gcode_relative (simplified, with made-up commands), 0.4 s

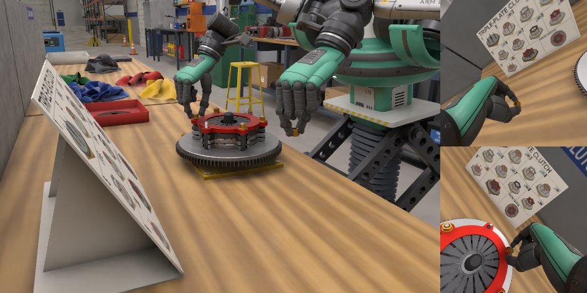R 518 -43 121, -1 -1 -100, 95 32 -1, 9, tips 15 30 124, 16 64 126, 6 44 71, -10 41 64, -21 39 58. L 446 288 161, 0 -1 -100, -98 -18 1, 1, tips 17 -36 124, 17 -59 125, 7 -45 62, -11 -43 56, -22 -42 50. Base. Camera 797 820 342, -35 -88 -32, -93 37 -1

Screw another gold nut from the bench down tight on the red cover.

T1 G91 G1 X1.4 Y0.7 Z0.9 A0.1 B-0.5 C31.9 S9.0
T1 M100 (middle) 0.1 -0.1 2.4
T1 M100 (ring) 0.0 0.0 1.0
T1 M100 (little) -0.7 0.1 1.1
T2 G91 G1 X0.0 Y0.0 Z0.0 A0.0 B0.0 C0.0 S0.0
